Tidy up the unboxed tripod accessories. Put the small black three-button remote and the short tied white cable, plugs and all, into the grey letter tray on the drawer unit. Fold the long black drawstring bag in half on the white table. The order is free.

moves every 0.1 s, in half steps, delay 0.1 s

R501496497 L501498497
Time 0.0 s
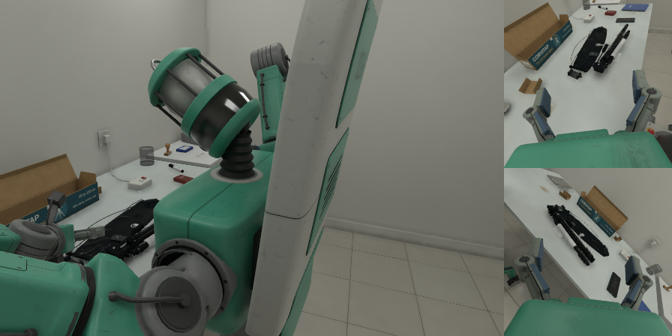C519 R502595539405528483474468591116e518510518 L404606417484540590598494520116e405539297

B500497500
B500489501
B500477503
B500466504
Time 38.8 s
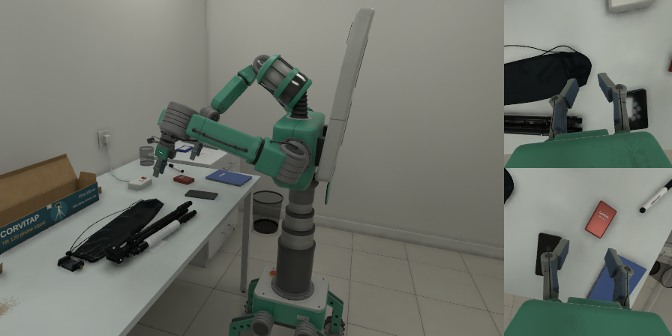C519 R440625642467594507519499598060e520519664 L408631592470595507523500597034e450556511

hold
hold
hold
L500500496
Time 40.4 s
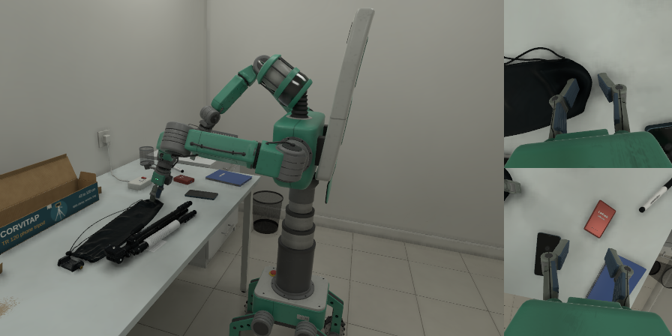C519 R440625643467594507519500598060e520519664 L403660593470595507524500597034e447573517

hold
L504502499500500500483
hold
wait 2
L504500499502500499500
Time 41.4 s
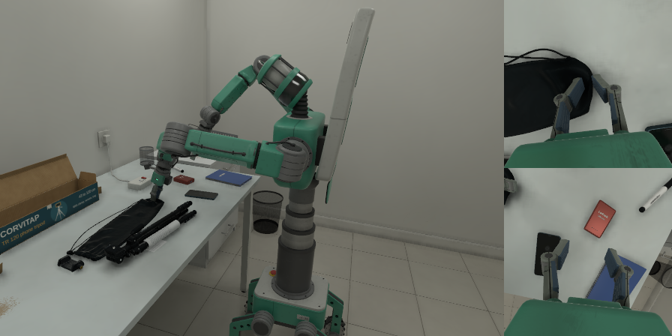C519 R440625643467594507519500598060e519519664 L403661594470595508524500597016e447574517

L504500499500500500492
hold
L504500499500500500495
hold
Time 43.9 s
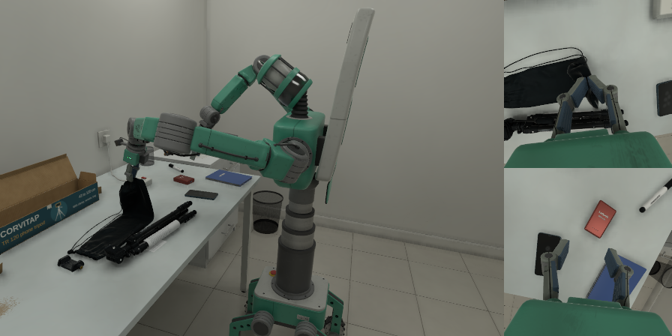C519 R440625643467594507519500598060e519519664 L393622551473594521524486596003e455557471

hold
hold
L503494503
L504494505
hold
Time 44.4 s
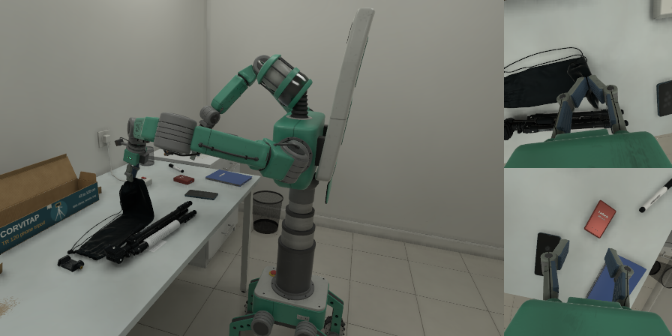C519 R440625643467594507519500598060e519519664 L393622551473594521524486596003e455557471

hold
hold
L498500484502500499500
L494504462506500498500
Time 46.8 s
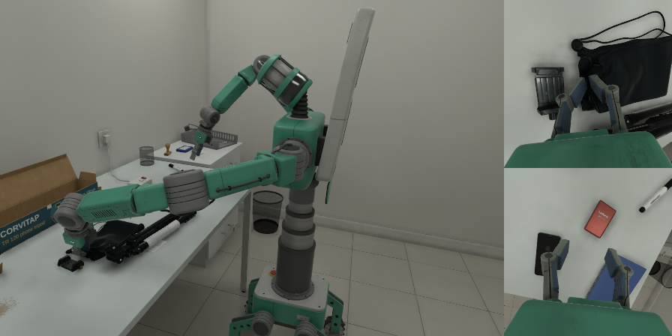C519 R440625643467594507519500598060e520519664 L376658481482587546520457588017e467586443

hold
L503492501500500500504
L501478497
L502460495498500501509
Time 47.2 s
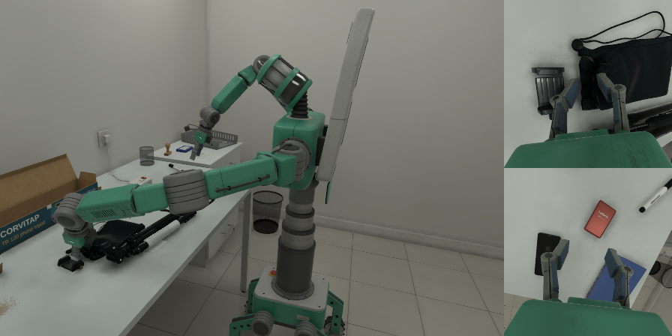C519 R440625643467594507519500598060e520519664 L376658481482587546520457588031e467586443

L504432488
L507410484494498502514
L520406490485494506500
L533412496476490509514e535466467
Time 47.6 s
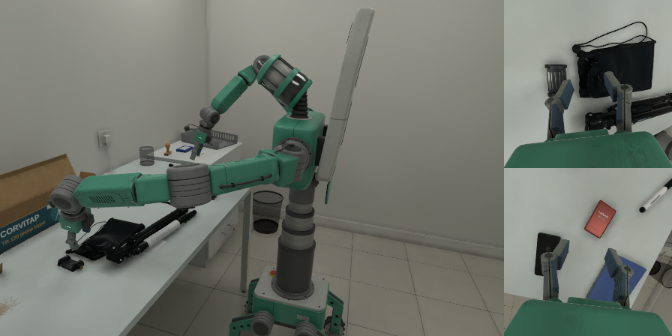C519 R440625643467594507519500598060e520519664 L377643479480588543520461590053e469581440

L537422501470490511500
L537434503469490510506
L529450504477492507500
L519466504487496505500
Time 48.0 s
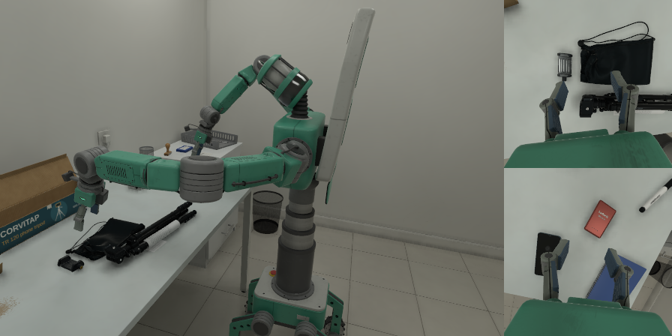C519 R440625643467594507519500598060e520519664 L384627478470593521515482597070e478574433

L510484503494498502500
hold
hold
L503496501
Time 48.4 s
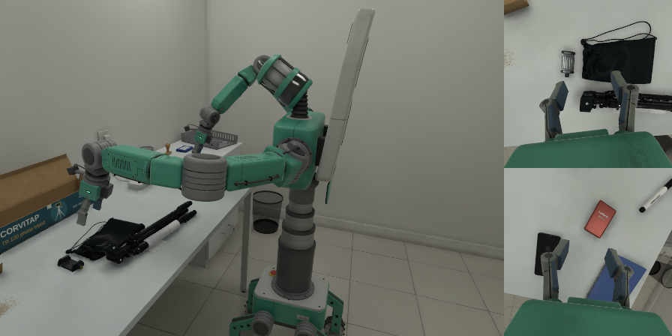C519 R440625643467594507519500598060e520519664 L386625479468593517513486598070e479572432

hold
hold
hold
hold
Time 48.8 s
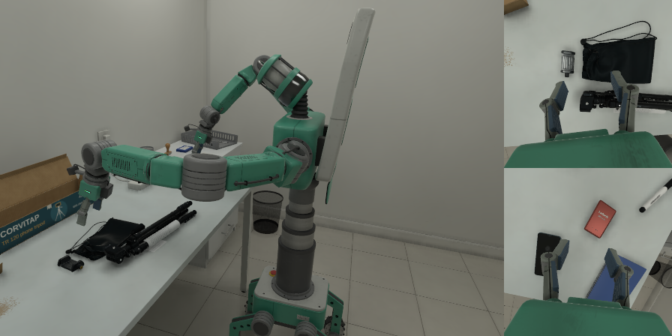C519 R440625643467594507519500598060e520519664 L386625479469593517514486598070e479572432

hold
hold
hold
hold
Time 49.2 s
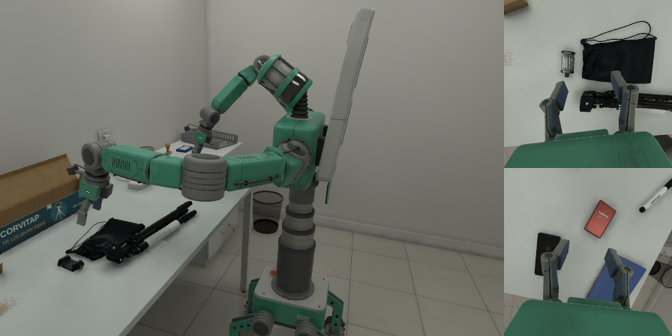C519 R440625643467594507519500598060e520519664 L386625479469593517514486598070e479572432

done
